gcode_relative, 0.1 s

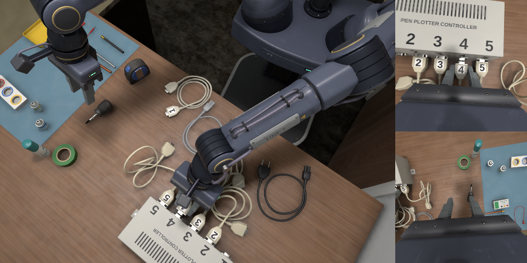R 603 -422 204, 25 -7 -97, -26 -97 0, 39. L 717 -113 42, 49 -10 -86, -20 -98 0, 30. Camera 762 -58 771, -31 -15 -94, -43 90 0

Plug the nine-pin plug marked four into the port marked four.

T2 G91 G1 X1.1 Y-0.2 Z-0.4 A0.0 B0.0 C0.0 S21.2
